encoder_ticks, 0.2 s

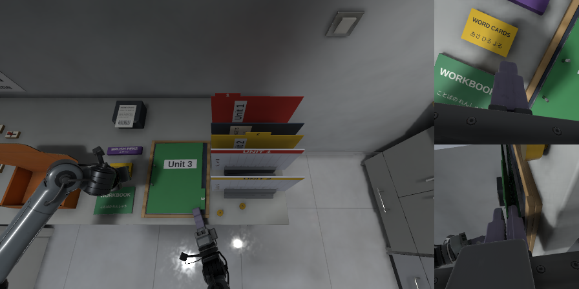R joints -21 -3 -49 69 33 35 88, 306 78 26, 94 33 -3, -1 -8 -100, 7. L joints 7 48 -21 110 -72 -60 -62, 431 354 106, 35 16 -92, 26 -96 -7, 0. Torso joints 540. Base. Head 0 66. Camera 220 0 844, 41 0 -91, 0 -100 0
1810,2016,1493,2831,2422,2449,3047,7,2125,2600,1811,3300,1225,1370,1348,0,540,0,0,2048,2049,2797

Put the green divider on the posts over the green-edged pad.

1799,2050,1480,2857,2442,2444,3068,8,2125,2600,1812,3301,1225,1370,1348,0,540,0,0,2048,2048,2797
